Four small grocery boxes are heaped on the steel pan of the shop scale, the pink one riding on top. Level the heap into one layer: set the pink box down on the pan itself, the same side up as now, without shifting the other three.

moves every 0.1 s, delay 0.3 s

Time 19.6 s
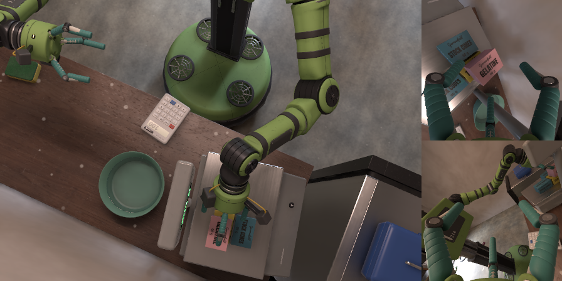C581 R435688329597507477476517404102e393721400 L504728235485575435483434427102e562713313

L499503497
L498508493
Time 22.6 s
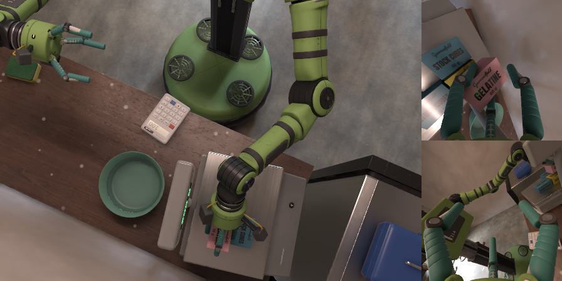C581 R435688329597507477476517404102e393721400 L502733226486575435483434427062e558709311

L530499528
L541499538
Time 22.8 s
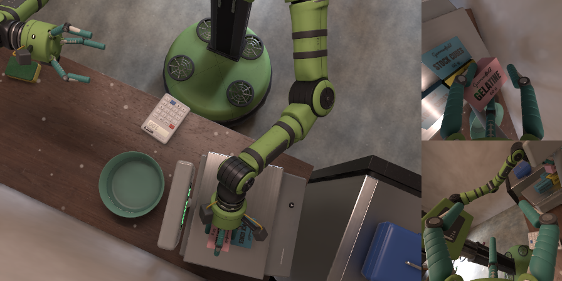C581 R435688329597507477476517404102e393721400 L503733226486575435483434427062e558710311

L548501545
L550504547
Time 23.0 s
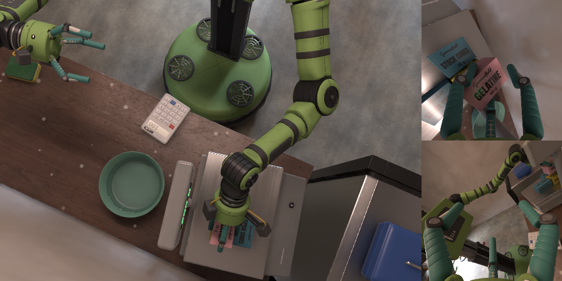C581 R434688329597507477476517404102e393721400 L506733229486575435483434427062e561710312

L548512545501500501500
L543520541
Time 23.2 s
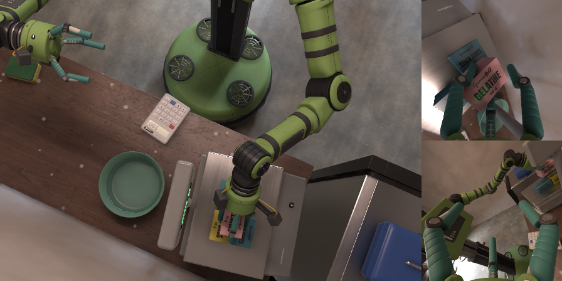C581 R435688329597507477476517404102e393721400 L513732236486575435483434427062e569712315

L531531530501500500500
L518537518e524499521
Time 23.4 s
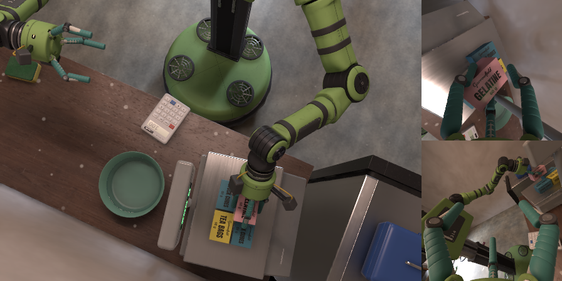C581 R435687329597507477476517404102e393721400 L522733244486574435483433427062e580713320

L507537507e510504512
L502531502
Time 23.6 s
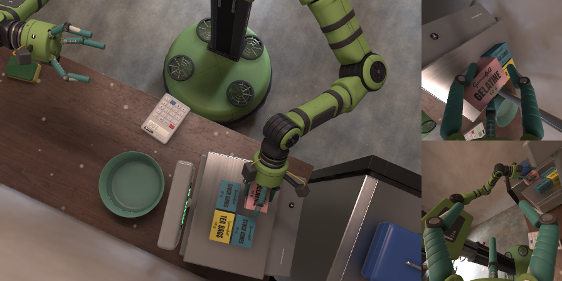C581 R435687329597507477476517404102e393721400 L529737251485575435484433427062e590712326

L500522501
L500515500
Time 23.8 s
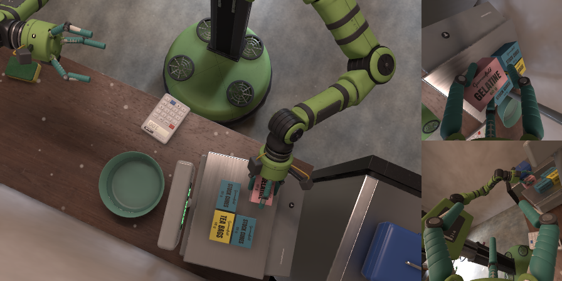C581 R435687329597507477476517404102e393721400 L532745254485575435484434427062e596712332

L500509501
L500506500
